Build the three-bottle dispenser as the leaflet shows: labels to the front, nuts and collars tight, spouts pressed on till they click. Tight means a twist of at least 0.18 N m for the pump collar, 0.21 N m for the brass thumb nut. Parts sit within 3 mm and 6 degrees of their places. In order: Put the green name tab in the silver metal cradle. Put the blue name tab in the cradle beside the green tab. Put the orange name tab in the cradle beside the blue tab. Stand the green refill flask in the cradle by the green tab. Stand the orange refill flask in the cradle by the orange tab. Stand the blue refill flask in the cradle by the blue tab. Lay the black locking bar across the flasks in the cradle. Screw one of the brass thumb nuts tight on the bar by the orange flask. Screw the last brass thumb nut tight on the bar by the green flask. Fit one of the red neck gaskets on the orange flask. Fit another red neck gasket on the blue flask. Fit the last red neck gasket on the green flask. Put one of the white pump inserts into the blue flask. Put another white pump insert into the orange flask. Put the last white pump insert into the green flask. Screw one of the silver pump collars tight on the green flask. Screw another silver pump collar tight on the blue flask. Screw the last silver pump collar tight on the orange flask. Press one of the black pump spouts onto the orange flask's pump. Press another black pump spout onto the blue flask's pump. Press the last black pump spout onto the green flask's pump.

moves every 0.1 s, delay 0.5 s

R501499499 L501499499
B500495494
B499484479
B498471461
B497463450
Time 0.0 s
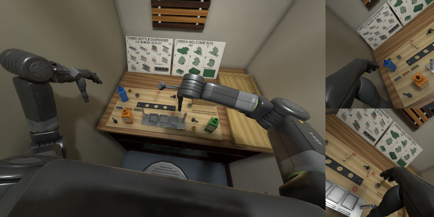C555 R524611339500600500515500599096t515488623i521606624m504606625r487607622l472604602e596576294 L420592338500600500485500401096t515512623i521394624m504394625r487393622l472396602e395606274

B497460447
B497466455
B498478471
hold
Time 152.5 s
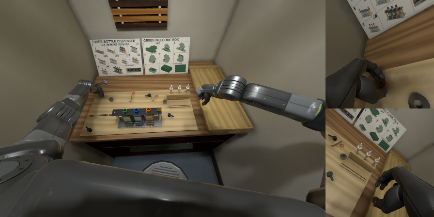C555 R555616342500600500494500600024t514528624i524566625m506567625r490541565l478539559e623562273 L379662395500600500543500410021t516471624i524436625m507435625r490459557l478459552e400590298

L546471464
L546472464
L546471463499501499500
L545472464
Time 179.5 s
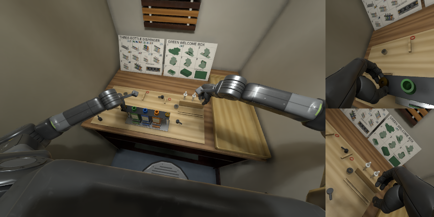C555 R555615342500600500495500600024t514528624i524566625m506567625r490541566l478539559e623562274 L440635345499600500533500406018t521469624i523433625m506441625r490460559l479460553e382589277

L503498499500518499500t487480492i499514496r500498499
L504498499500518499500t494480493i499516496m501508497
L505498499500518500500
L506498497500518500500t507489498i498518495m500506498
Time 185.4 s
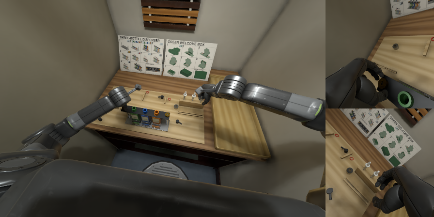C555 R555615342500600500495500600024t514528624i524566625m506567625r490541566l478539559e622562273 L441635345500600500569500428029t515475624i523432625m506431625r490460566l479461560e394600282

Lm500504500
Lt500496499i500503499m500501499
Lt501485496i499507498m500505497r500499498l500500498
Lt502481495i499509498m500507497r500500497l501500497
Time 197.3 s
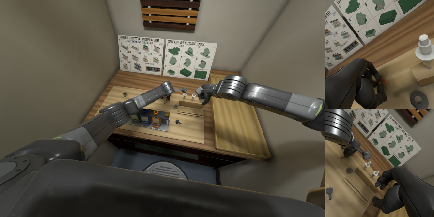C555 R554615341500600500494500600024t514528624i524566625m506567625r490541566l478539559e622562273 L510654380500600501491501400004t518467606i518441607m506456565r490458558l478459553e443600308

L480470449499529500500
L480475450499529500500
L480484452499527500500
L484496461499521500500
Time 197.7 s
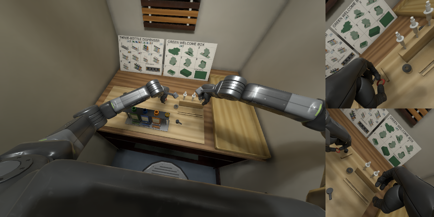C555 R555616342500600500494500600024t514528624i524566625m506567625r490541566l478539559e622562273 L501639360500600501455501411004t518467606i518441607m506455565r490458558l478459553e419598304

L491509477499513499500
L496513491499506499500
L499508497
hold
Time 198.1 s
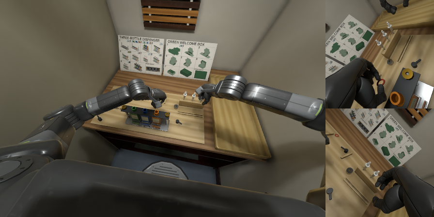C555 R555615342500600500495500600024t514528624i524566625m506567625r490541566l478539559e622562273 L493629340499600501424500435004t518467606i518441607m506455565r490458558l478459553e402592298

hold
hold
hold
hold
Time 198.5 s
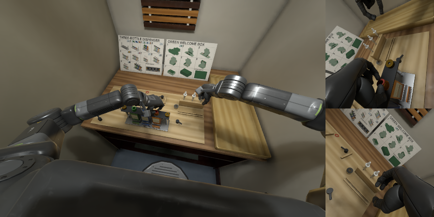C555 R555615342500600500495500600024t514528624i524566625m506567625r490541566l478539559e622562273 L491633334500600500417500445004t518467606i518441607m506455565r490458558l478459553e397591295

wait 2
L501500502t500494498i501506498
L501501505t501491496i502509496m500500499r500499499
L500502504m500500498l500500499
L500503501t501490495i502509495r500499498
Ll500499498
L500501498t500493497i500506497l500500499
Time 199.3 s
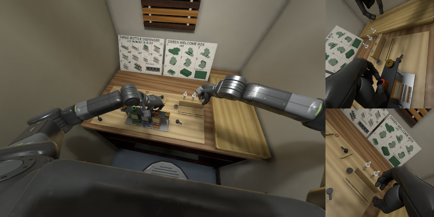C555 R555615342500600500495500600024t514528624i524566625m506567625r490541566l478539559e622562273 L491633335500600500417500444004t518467606i518441607m506456565r490458558l478459553e397591295

L500500499t500498499i500502499r500500501l500500501
L500500499t500501500i500499500
Lt500502500i500498500
L499500499t500503501i500497500
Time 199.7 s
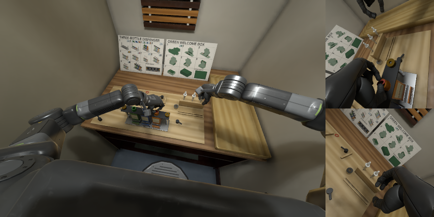C555 R555615342500600500495500600024t514528624i524566625m506567625r490541566l478539559e622562273 L491634336500600500417500444002t518466606i520443607m506456564r490457557l478459552e398592295

Lt500505500i499494500m500500502r500501501l501501501
Lt500508501i499492500m500501504r500500502l501501502
Lt499510500i498492500m500500506r500499503l501501503
Lt499509500m500500506r500500504l500500503
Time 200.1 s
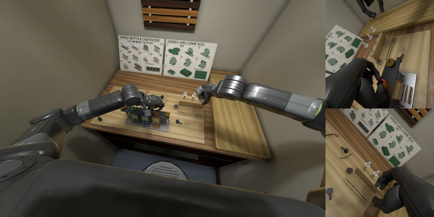C555 R555615342500600500495500600024t514528624i524566625m506567625r490541566l478539559e622562273 L491634336500600500417500444003t518467606i519442607m506456564r490457558l478458552e398592295

Lm500500506l500500503
L500499499t500500501
Lt500496500r500500502l500500502
Lm500500501
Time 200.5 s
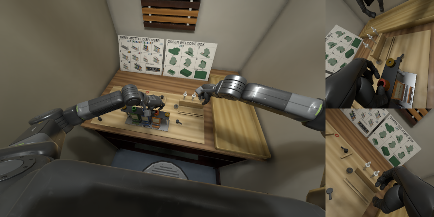C555 R555615342500600500495500600024t514528624i524566625m506567625r490541566l478539559e622562273 L491635336500600500417500444014t518474606i518434607m506456568r490458560l478460554e398592295

hold
Lr500501501l501501501
hold
L500494500500501500500r500501501
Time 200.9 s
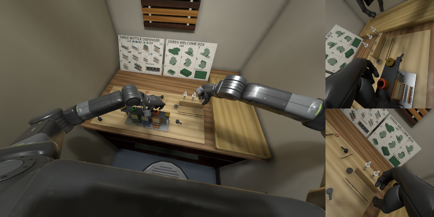C555 R555615342500600500495500600024t514528624i524566625m506567625r490541566l478539559e622562273 L491635336500600500417500444019t517477607i517431607m506456573r490458563l478460558e398592295

L500484500500502500500r500501501
L500481505500509500500
L500489513500522501500
L500503520500532500500
L501518524500538499500
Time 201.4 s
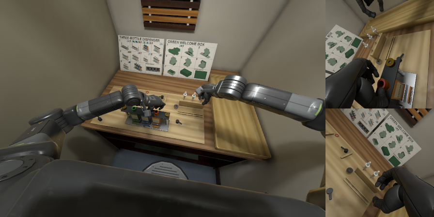C555 R555615342500600500495500600024t514528624i524566625m506567625r490541566l478539559e622562273 L491635336500600500417500444016t517475606i517431607m506456574r490459565l478461559e398592295

L501533525500539499500
L501545523501537500500
L501550516501529500500
L501552510501520500500
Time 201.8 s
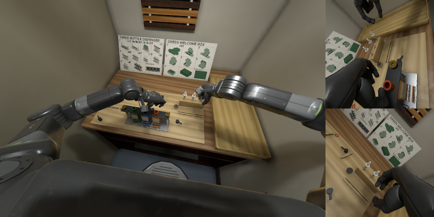C555 R555615342500600500495500600024t514528624i524566625m506567625r490541566l478539559e622562274 L491630340499600500407499463016t517475606i517431607m506456574r490460566l479461559e400587300

L500546505501511500500
L499536502501505500500
L499522501501502500500
L499509500
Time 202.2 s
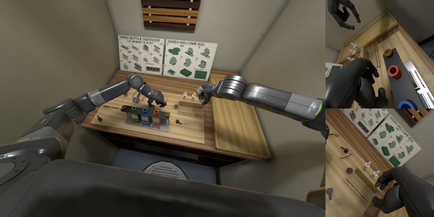C555 R555615342500600500495500600024t514528624i524566625m506567625r490541566l478539559e622562273 L492644349500600499401500514016t517475606i517431607m506456574r490460566l479461559e413591306

hold
L499499499
hold
L500501499
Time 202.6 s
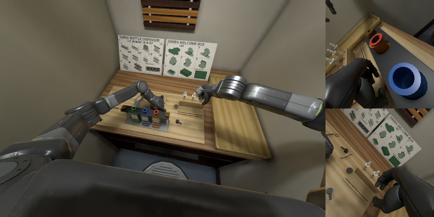C555 R555615342500600500495500600024t514528624i524566625m506567625r490541566l478539559e622562273 L492662352500600499404500528016t517475606i517431607m506456574r490460566l479461559e421597305

L500508499
L500516499
L499517499
L499513500
L500507500
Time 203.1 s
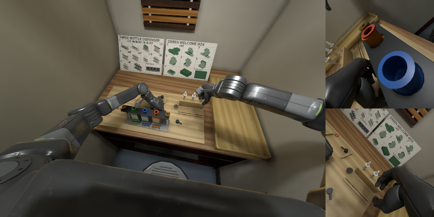C555 R555615342500600500495500600024t514528624i524566625m506567625r490541566l478539559e622562273 L492663352500600500404500528016t517475606i517431607m506456574r490460566l479461559e421597305

L500503499t500498500i500502500
Lt501495500i501505500
hold
Li500504500
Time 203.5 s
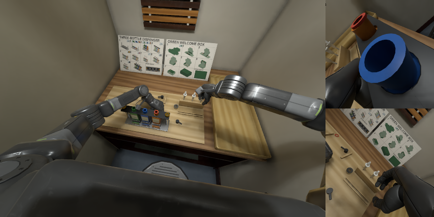C555 R555615342500600500495500600024t514528624i524566625m506567625r490541566l478539559e622562273 L492669352500600500404500528016t517475606i517431607m506456574r490460566l479461559e424599305

Lt500498500i500504500
Lt499503500i500502500
Lt499501499
L499501499t500498499i500503499m500500497r500500497l500500497
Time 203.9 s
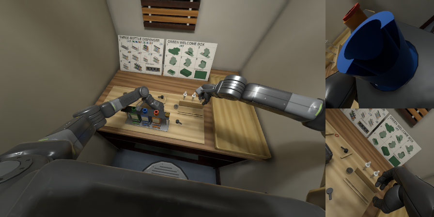C555 R555615342500600500495500600024t514528624i524566625m506567625r490541566l478539559e622562273 L492671352500600500404500528012t517472606i518434607m506456574r490460566l479461559e424600305

Ll501500497
L499500499m500500497r500500497
Lt500498499i500503499m500500497r500500497l501499498
Lt500498499m500500497l500500498
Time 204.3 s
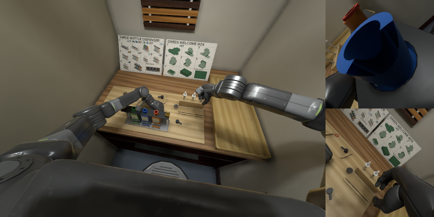C555 R555615342500600500495500600024t514528624i524566625m506567625r490541566l478539559e622562273 L492671352500600500404500528010t517472606i518437607m506456574r490460566l479461559e424600305

Li500503500m500500497r500500497l500500498
Lm500500497r500499498l500499498
Lt500498500i500503500
Li501503499r500499499
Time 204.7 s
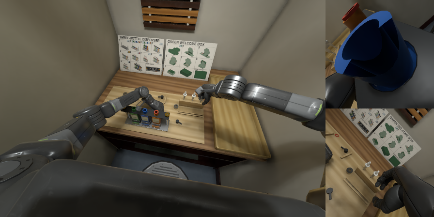C555 R555615342500600500495500600024t514528624i524566625m506567625r490541566l478539559e622562273 L492671352500600500404500528008t517470606i518438607m506456571r490460562l479461556e424600305

L499499500i501504499r500499499
L499497500t501498499m500499499
L499491499
L500483499t500497499
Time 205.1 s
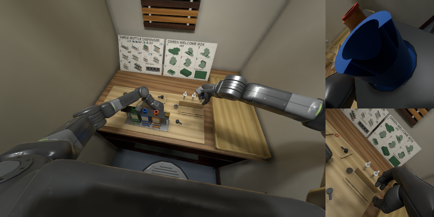C555 R555615342500600500495500600024t514528624i524566625m506567625r490541566l478539559e622562273 L492671352500600500404500528006t517468605i518439607m506456566r490459559l479460553e424600305

L500471499t500497499i500503499
L499457499500499500500
L496446497500498500500
L492441494500496500500
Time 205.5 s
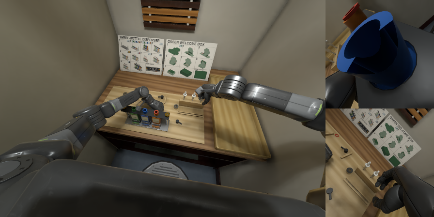C555 R555615342500600500495500600024t514528624i524566625m506567625r490541566l478539559e622562273 L492670352500600500404500528005t518468606i519440607m506456565r490458558l479459553e424599305

L486441489500492500500e466477497
L478442483499488500500e458475490
L470452476499484499500
L463468471499480499500
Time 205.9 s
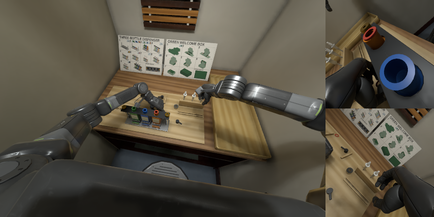C555 R555615342500600500495500600024t514528624i524566625m506567625r490541566l478539559e622562273 L491657352500600500404500528004t518467606i518441607m506455565r490458558l479459553e417594306

L467490473499482500500
L480509483499489500500
L493516494
L499511499
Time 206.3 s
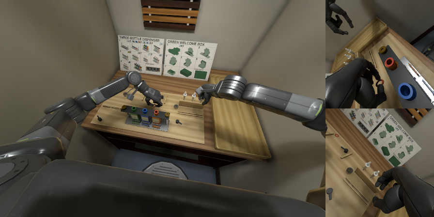C555 R555615342500600500494500600024t514528624i524566625m506567625r490541566l478539559e622562273 L485633346500600501401500515004t518467606i518441607m506455565r490458558l479459553e400585301

hold
hold
hold
L500500499t500496498i500504499
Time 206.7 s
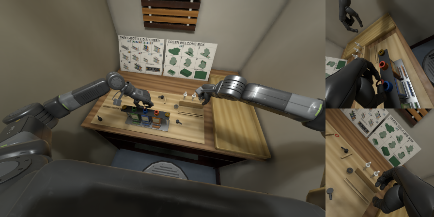C555 R555615342500600500495500600024t514528624i524566625m506567625r490541566l478539559e623562274 L474631338500600500400500494004t518467606i518441607m506455565r490458558l479459553e389583293

L501501500t500493497i501507497
L502503501t501491496i502509496m500500499r499499499l500500499
L501503500r499499498l500499498
L500502499t501490496i501508496m500500498
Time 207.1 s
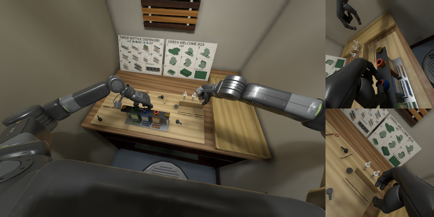C555 R555616342500600500495500600024t514528624i524566625m506567625r490541566l478539559e622562273 L474633338500600500400500494004t518467606i518441607m506455565r490458558l479459553e389583292

L500501498t501493497i501506497m500500499
Lt500498499i500502499m500500501r500500501l500501501
L500500499t500501499i500499500m500500501
Lt500502500i500498500
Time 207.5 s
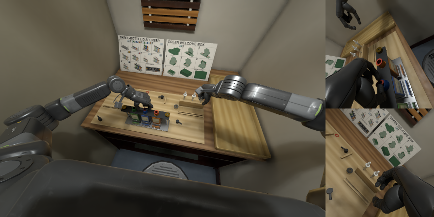C555 R555615342500600500495500600024t514528624i524566625m506567625r490541566l478539559e622562273 L474634339500600500400500494002t517466606i519442607m506455564r490458558l478459553e390584292

Lt500503501i500497500
Lt500505502i500495500m500500501r500501501l501500501
Lt500508500i499492500m500501503r500500502
Lt500510501i499493500m500501505r500500503l501502503
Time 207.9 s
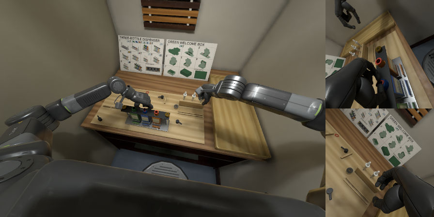C555 R555615342500600500495500600024t514528624i524566625m506567625r490541566l478539559e622562273 L474635339500600500400500494002t517466607i519443607m506455564r490458557l478459552e390584292

Lt500509501i499495500m500501507r500500504l501502503
Lt499505500m500500506r500500503l501502503
Lt500498499m500500504r500500502l500500502
Lt500496499m500500502r500500502l500500502
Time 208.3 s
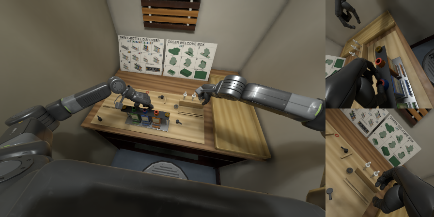C555 R555615342500600500495500600024t514528624i524566625m506567625r490541566l478539559e622562273 L474635339500600500400500494008t517469607i519438607m506455565r490458558l478459553e390584292

hold
Lm500500501r500500502l500500502
Lr500501501
Lr500501501
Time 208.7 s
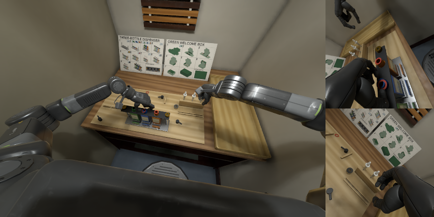C555 R555615342500600500495500600024t514528624i524566625m506567625r490541566l478539559e622562273 L474635339500600500400500494020t517479607i517432607m506457573r490458562l479462557e390584292

Lr500501501
hold
hold
L498498499
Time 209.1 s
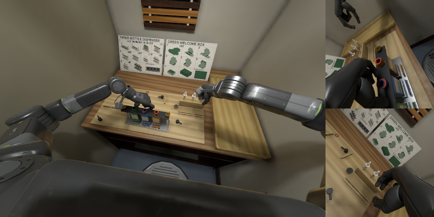C555 R555615342500600500495500600024t514528624i524566625m506567625r490541566l478539559e622562273 L474635339500600500400500494016t517475606i517432607m506457574r490458565l478461559e390584292

L497494500500499500500
L498486501500498500500
L498483512500492500500
L497488529500481500500
L496500544500471500500
L496512552500465500500
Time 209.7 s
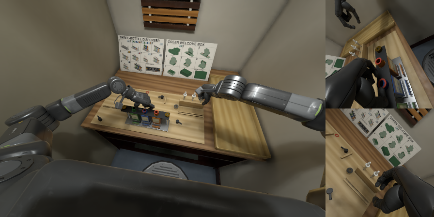C555 R555615342500600500495500600024t514528624i524566625m506567625r490541566l478539559e622562273 L474635339500600500400500494016t517475606i517432607m506457574r490459566l478461559e389584292

L496522555501463500500
L495527555501463500500
L494531555501462500500
L495531555501462501500
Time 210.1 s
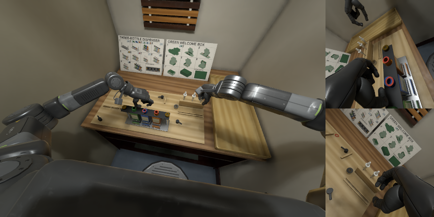C555 R555615342500600500495500600024t514528624i524566625m506567625r490541566l478539559e622562274 L473630347500600499403500476016t517475606i517432607m506457574r490459566l478461559e391583294

L495531555501462501500e541515519
L496530556502463501500e548512521
L495529553502465501500
L496527546501469501500
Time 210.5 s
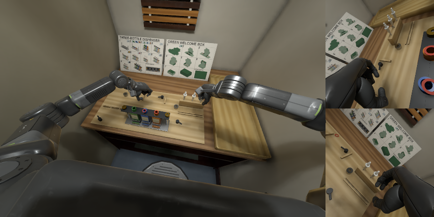C555 R555616342500600500495500600024t514528624i524566625m506567625r490541566l478539559e622562273 L471639370501600499428500431016t517475606i517432607m506457574r490459566l478461559e400589299

L497525537501474501500
L498521525502482501500
L499515514502489501500
L499508505
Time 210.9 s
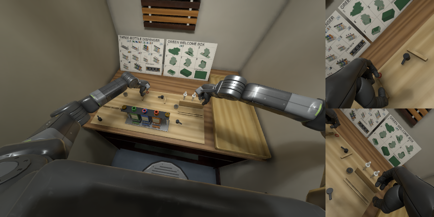C555 R555615342500600500495500600024t514528624i524566625m506567625r490541566l478539559e622562273 L468652392500600499472499404016t517475606i517432607m506457574r490459566l478461559e419594307

hold
hold
hold
hold
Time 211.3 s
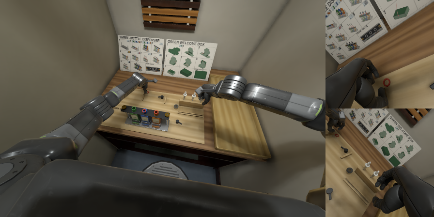C555 R555615341500600500495500600024t514528624i524566625m506567625r490541566l478539559e622562273 L467662406500600499504499400016t517475606i517432607m506457574r490459566l478461559e437593312

hold
L500503499
L500511499
L500517499
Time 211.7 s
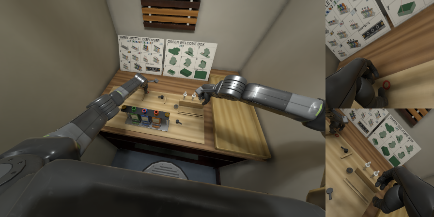C555 R555615341500600500495500600024t514528624i524566625m506567625r490541566l478539559e622562273 L467663407500600500506500400016t517475606i517432607m506457574r490459566l478461559e439593313

L500516499
L500511499
L499505499
L499501499t500496500i500504500
Lt500495500i500504501
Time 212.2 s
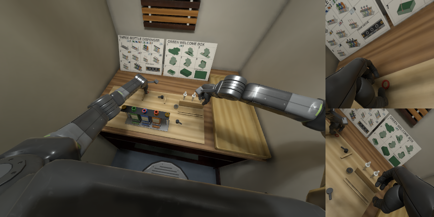C555 R555615341500600500495500600024t514528624i524566625m506567625r490541566l478539559e622562273 L467666407500600500506500400016t517475606i517432607m506457574r490459566l478461559e443593313

L499500498i500504501
L499500498i500505500
Lt500501500
Lt500502500i500501500
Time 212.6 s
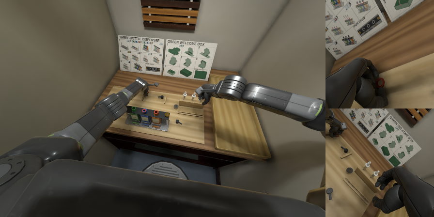C555 R555615341500600500495500600024t514528624i524566625m506567625r490541566l478539559e622562273 L467671407500600500506500400016t517475606i517432607m506457574r490459566l478461559e447592313

Lt500499499i500501499m500500498r500500498l501499499
Lt501497499i501503499m500500497r500500497l501499497
Lm500500497
L499500498m500500497r500500497l500500498
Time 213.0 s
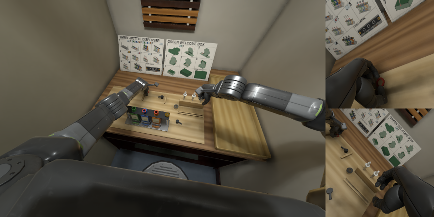C555 R555615341500600500495500600024t514528624i524566625m506567625r490541566l478539559e622562273 L467671408500600500506500400009t517470606i518436608m506457574r490459566l478461559e448592313

Lt500497499i500503499m500500497r500500497l500500498
Lm500500497l500500498
Lm500500497r500499497l500499498
Li500503500m500500497l500499498
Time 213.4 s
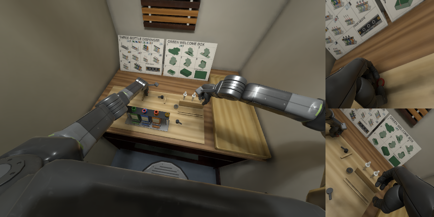C555 R555615342500600500495500600024t514528624i524566625m506567625r490541566l478539559e622562273 L467671407500600500506500400008t517470606i518438607m506457572r490459563l479460557e448592313

L499498498m500499498
L499495498r500499499
L499490498t500498500i500504499
L500483499i501504499
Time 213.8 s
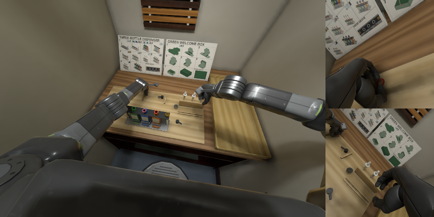C555 R555615342500600500495500600024t514528624i524566625m506567625r490541566l478539559e622562273 L467671407500600500506500400006t518468605i518439606m506457568r490459560l479460555e447592313

L498478492500503499500
L497476483500506499500t500497499
L494475476500508500500t500496498i500503499
L494472468500510500500
